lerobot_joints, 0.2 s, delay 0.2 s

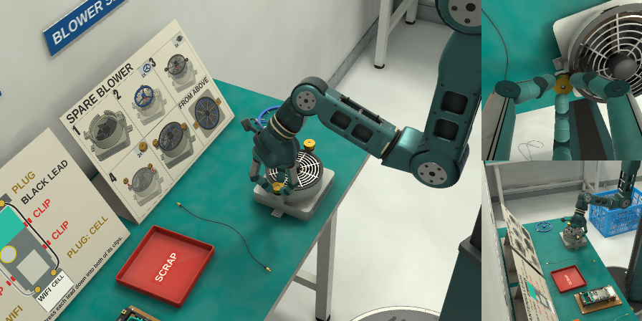R joints -27 -5 116 25 -79 142, 342 183 94, 0 0 -100, -39 -92 0, 21, tips 0 -18 153, 18 10 152, -15 9 152. Torso joints 773. Camera -400 712 1076, 61 -36 -70, -57 -82 -7
{"j1.pos": -26.9, "j2.pos": -5.1, "j3.pos": 116.1, "j4.pos": 24.6, "j5.pos": -79.2, "j6.pos": 142.4, "grip.pos": 14, "thumb_x.pos": 0.0, "thumb_y.pos": -17.7, "thumb_z.pos": 152.6, "index_x.pos": 18.1, "index_y.pos": 10.4, "index_z.pos": 152.4, "middle_x.pos": -15.2, "middle_y.pos": 8.8, "middle_z.pos": 151.7, "t1.pos": 772.8}

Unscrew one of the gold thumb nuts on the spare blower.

{"j1.pos": -24.4, "j2.pos": -3.1, "j3.pos": 114.0, "j4.pos": 32.2, "j5.pos": -86.5, "j6.pos": 128.6, "grip.pos": 4, "thumb_x.pos": 0.0, "thumb_y.pos": -9.1, "thumb_z.pos": 148.8, "index_x.pos": 8.5, "index_y.pos": 4.7, "index_z.pos": 147.7, "middle_x.pos": -7.8, "middle_y.pos": 4.1, "middle_z.pos": 147.9, "t1.pos": 772.8}
